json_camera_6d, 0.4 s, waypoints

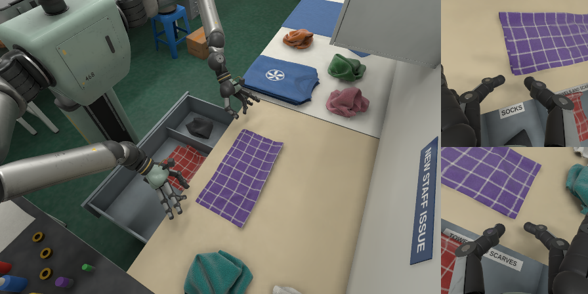R -129 154 827, 71 57 41, -6 63 -77, 29, tips 0 -24 145, 23 103 129, 0 23 147, -23 102 130. L 85 -148 1016, 43 88 20, -73 47 -50, 30, tips 0 25 145, 23 -102 129, 0 -23 147, -23 -99 132. Base. Camera 1592, -4 -59 -81
{"right": {"position": [-0.129, 0.154, 0.827], "rotation": [0.701, -0.523, -0.485, -0.065, 0.630, -0.774], "gripper": 0.029, "thumb": [0.000, -0.024, 0.145], "index": [0.023, 0.103, 0.129], "middle": [0.000, 0.023, 0.147], "ring": [-0.023, 0.102, 0.130]}, "left": {"position": [0.085, -0.148, 1.016], "rotation": [0.533, -0.067, -0.844, -0.729, 0.470, -0.498], "gripper": 0.030, "thumb": [0.000, 0.025, 0.145], "index": [0.023, -0.102, 0.129], "middle": [0.000, -0.023, 0.147], "ring": [-0.023, -0.099, 0.132]}, "base": [0.000, 0.000, 0.000]}

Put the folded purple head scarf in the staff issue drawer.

{"right": {"position": [-0.132, 0.150, 0.821], "rotation": [0.702, -0.517, -0.490, -0.065, 0.638, -0.767], "gripper": 0.029, "thumb": [0.000, -0.024, 0.145], "index": [0.023, 0.102, 0.129], "middle": [0.000, 0.023, 0.147], "ring": [-0.023, 0.103, 0.129]}, "left": {"position": [0.084, -0.153, 1.011], "rotation": [0.532, -0.066, -0.844, -0.730, 0.470, -0.497], "gripper": 0.030, "thumb": [0.000, 0.025, 0.145], "index": [0.023, -0.102, 0.129], "middle": [0.000, -0.023, 0.147], "ring": [-0.023, -0.103, 0.128]}, "base": [0.000, 0.001, -0.001]}
